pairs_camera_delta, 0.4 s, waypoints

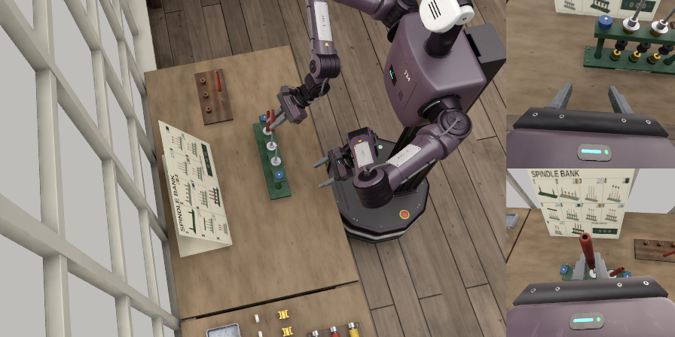R 64 -151 1633, -64 53 55, -38 -85 37, 14. L 242 24 1781, -68 42 60, -21 -90 39, 69. Base. Camera 1744, -2 -40 -92

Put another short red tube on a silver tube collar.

R: position x=+1 y=+21 z=+52 rotation rx=-0.1 ry=+0.0 rz=+0.0 grip=-4 | L: position x=+0 y=+0 z=+0 | base forward=+0 left=+0 turn_left=+0.0
